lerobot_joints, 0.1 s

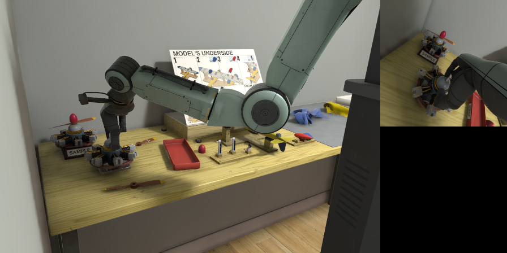R joints -63 16 90 -29 -82 51, 419 475 869, 1 1 -100, 99 17 1, 25, tips 23 26 129, 22 87 131, 8 53 82, -13 50 72. Torso joints 706. Camera -414 446 1196, 92 -23 -31, -24 -97 2
{"j1.pos": -63.1, "j2.pos": 15.8, "j3.pos": 90.2, "j4.pos": -29.4, "j5.pos": -82.2, "j6.pos": 51.2, "grip.pos": 21, "thumb_x.pos": 23.0, "thumb_y.pos": 26.0, "thumb_z.pos": 129.1, "index_x.pos": 22.2, "index_y.pos": 86.5, "index_z.pos": 130.7, "middle_x.pos": 8.0, "middle_y.pos": 52.7, "middle_z.pos": 81.8, "ring_x.pos": -13.5, "ring_y.pos": 49.8, "ring_z.pos": 72.2, "t1.pos": 705.9}

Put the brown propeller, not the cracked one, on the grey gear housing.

{"j1.pos": -63.0, "j2.pos": 14.9, "j3.pos": 93.0, "j4.pos": -29.3, "j5.pos": -83.9, "j6.pos": 51.3, "grip.pos": 21, "thumb_x.pos": 22.0, "thumb_y.pos": 26.3, "thumb_z.pos": 129.1, "index_x.pos": 21.5, "index_y.pos": 86.4, "index_z.pos": 130.6, "middle_x.pos": 8.0, "middle_y.pos": 52.7, "middle_z.pos": 88.7, "ring_x.pos": -13.5, "ring_y.pos": 48.8, "ring_z.pos": 78.2, "t1.pos": 705.9}
